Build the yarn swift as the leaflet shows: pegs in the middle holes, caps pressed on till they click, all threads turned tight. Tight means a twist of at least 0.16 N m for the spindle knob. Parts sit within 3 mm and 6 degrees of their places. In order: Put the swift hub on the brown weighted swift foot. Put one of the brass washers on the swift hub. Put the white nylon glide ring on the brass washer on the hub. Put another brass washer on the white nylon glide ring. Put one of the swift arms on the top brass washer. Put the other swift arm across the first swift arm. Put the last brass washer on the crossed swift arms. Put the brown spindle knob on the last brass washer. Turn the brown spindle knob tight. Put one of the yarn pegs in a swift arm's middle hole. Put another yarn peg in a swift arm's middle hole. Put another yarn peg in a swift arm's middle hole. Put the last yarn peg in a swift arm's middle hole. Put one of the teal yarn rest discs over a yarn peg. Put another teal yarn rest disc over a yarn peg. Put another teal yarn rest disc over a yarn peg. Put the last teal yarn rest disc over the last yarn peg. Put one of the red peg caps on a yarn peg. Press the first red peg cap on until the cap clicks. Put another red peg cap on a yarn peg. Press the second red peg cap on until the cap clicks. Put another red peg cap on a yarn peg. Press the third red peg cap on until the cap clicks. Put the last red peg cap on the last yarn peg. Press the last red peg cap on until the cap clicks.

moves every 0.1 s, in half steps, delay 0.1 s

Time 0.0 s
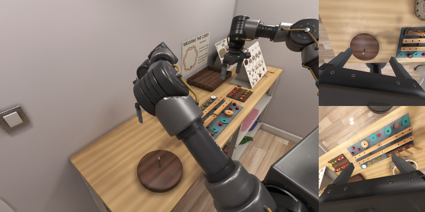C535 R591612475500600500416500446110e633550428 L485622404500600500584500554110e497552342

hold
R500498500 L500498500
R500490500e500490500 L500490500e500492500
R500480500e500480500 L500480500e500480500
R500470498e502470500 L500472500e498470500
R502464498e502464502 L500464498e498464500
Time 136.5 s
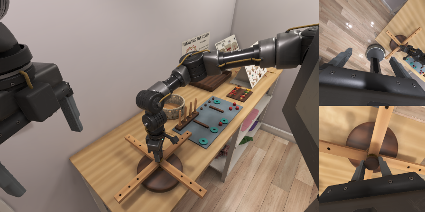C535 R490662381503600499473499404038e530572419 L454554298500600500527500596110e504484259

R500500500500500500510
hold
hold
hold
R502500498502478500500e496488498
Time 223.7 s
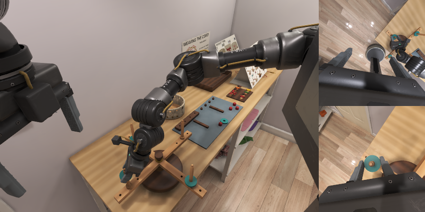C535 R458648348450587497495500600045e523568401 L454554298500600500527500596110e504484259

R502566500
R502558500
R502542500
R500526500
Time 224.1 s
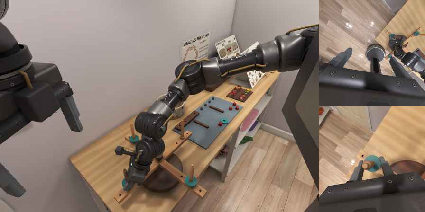C535 R458661349450587498495500600045e524575399 L454554298500600500527500596110e504484259

R500510500
hold
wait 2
R500500500500500500516
hold
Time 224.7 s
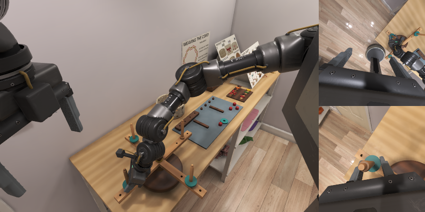C535 R458662349450587497495500600045e525576399 L454554298500600500527500596110e504484259

hold
hold
R500496500
R500476500
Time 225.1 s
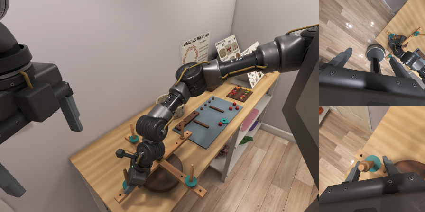C535 R458662349450587497495500600061e525576399 L454554298500600500527500596110e504484259

R500452500
R500422500
R500400500
R500390500
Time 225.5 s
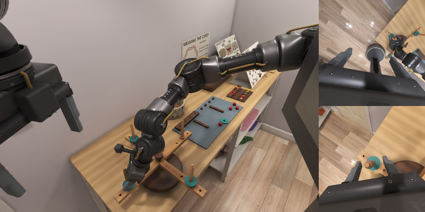C535 R458650348450587497495500600061e523568402 L454554298500600500527500596110e504484259

R504388504500502498500e487424511
R515394519500506498500
R527406538500514500500
R547438566500522500500e509436549
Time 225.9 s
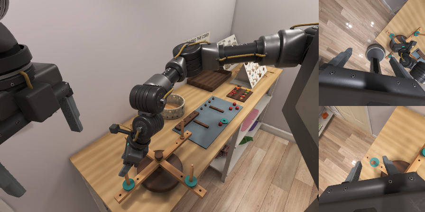C535 R460628351450587498497500600061e522554407 L454554298500600500527500596110e504484259

R562472585500528498500e512428551
R569496595500532498500e513428547
R569512595500532498500e515442541
R571520595502534498500e517448535
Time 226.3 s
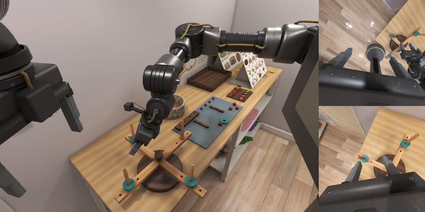C535 R472623367450586508517501599061e525540417 L454554298500600500527500596110e504484259

R573524596502534498500e519466537
R571522595500532498500e521480542
R571522595500532498500e523478542
R573522596500534500500e523484540
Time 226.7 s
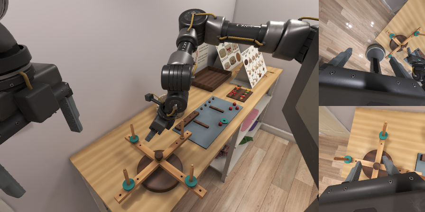C535 R487627387454587519539500592061e529535425 L454554298500600500527500596110e504484258

R573520594500532500500e525494542
R572520591500532498500
R574522592502532498500
R576522590502532498500
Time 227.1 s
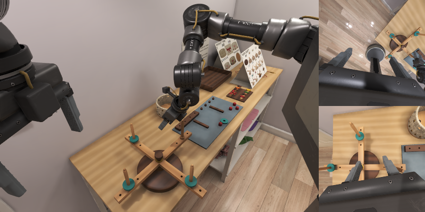C535 R501631406460587529559501581061e535535435 L454554298500600500527500596110e504484259

R576522588500532500500
R578522588500532500500
R578522586500532500500e544512551
R580520584502532498500
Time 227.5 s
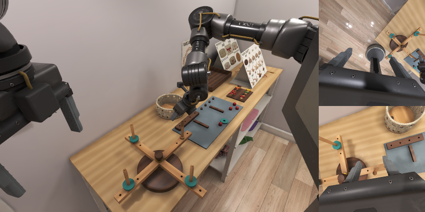C535 R517636424467587537576501565061e544538447 L454554298500600500527500596110e504484259

R580520582500532498500
R582522580500532500500
R587522578500532500500
R589522575502532500500
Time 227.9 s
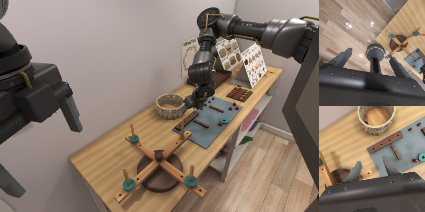C535 R534641441477587544589500546061e557542458 L454554298500600500527500596110e504484259

R589520571500534500500e569510547
R593520567500532500500e581510546
R596520563500532498500e593520549
R600522557500532498500e597524539
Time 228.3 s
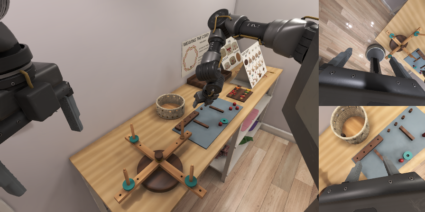C535 R552645456487587548597500525061e574545468 L454554298500600500527500596110e504484259

R607522552500532500500e596516535
R610518538502530500500e586514526 Le500498500
R609520524502530500500e587528520
R603534513500526500500e585536512
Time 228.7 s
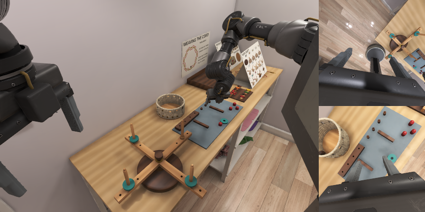C535 R574649466499587550600500503061e593549474 L454554298500600500527500596110e504483259

R594556507500522500500e578548508
R566578503500514500500e558560500
R540588501500508500500e536560495
R518578501500504500500e523552494
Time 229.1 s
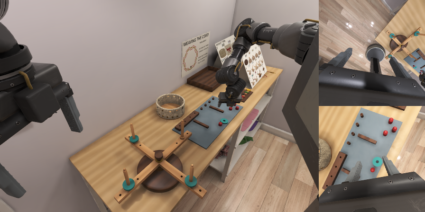C535 R591662467506587550599500489061e605561475 L455554298500600500527500596110e504484259

R506554498e515538493
R500526498e506516496
R500508496e504506498
R498500498
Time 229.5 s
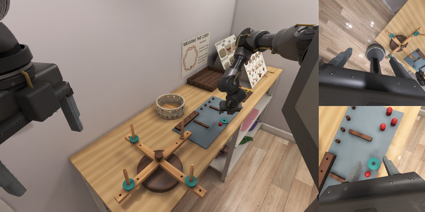C535 R592672467506586550599500488061e606566474 L454554298500600500527500596110e504484259

hold
hold
hold
hold
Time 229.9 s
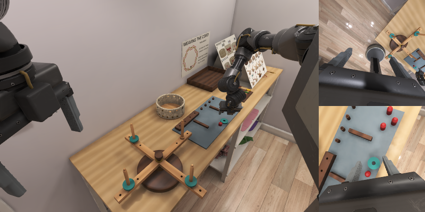C535 R592672467506587550599500488061e607566474 L454554298500600500527500596110e505484259

R500510498500506500500
R500522498500512500500
R500534498500516500500
R500540500500518500500
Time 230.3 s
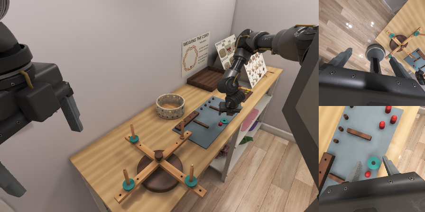C535 R592675467509587549598500482061e603569473 L454554298500600500527500596110e505484259

R500544500500512500500
R500542500500506500500
R502532500
R502520500
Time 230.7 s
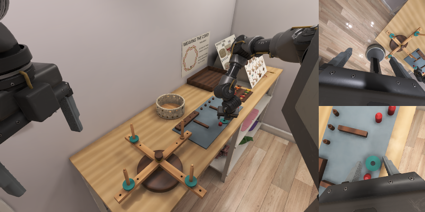C535 R592684467513586549597500475061e600574471 L454554298500600500527500596110e504484259

R500510500
hold
hold
hold
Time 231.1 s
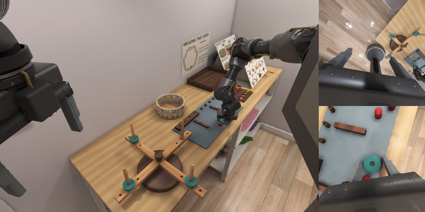C535 R592686467513587548597500475061e599575471 L454554298500600500527500596110e504484259

R500498500500500500460
R500498500500500500460
R500500498500500500460
R500500498500500500460
R500500500500500500490
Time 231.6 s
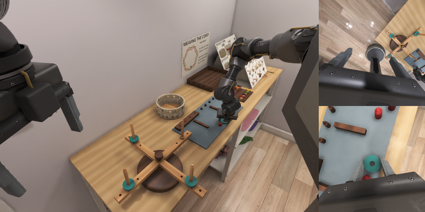C535 R592686467513587548597500475047e599575471 L454554298500600500527500596110e504484259

R500500500500500500490
R500500500500500500490
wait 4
R500480500
R496456498500498500500
R486430493500494500500
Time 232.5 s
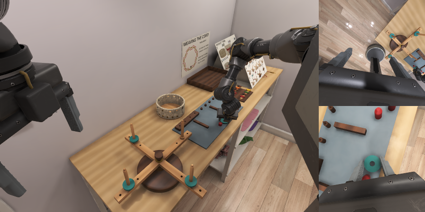C535 R592683467512587548597500475047e601572472 L454554298500600500527500596110e504484259

R471418486500490500500e489462509
R449416478500484498500
R430424469502478498500e430478495
R417438462502472498500e393474482
